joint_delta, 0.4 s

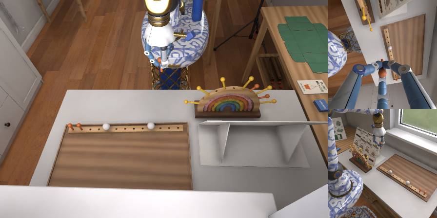R joints -5 7 -5 107 0 66 42, 451 -1 351, 2 -1 -100, 74 -68 2, 3, tips 0 -8 146, 7 4 146, -10 6 146. Torso joints 566. Base. Camera 992 50 836, -59 -6 -81, -4 100 -4

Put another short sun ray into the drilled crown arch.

R418490575502497509514497t500507497i492495495m509494494
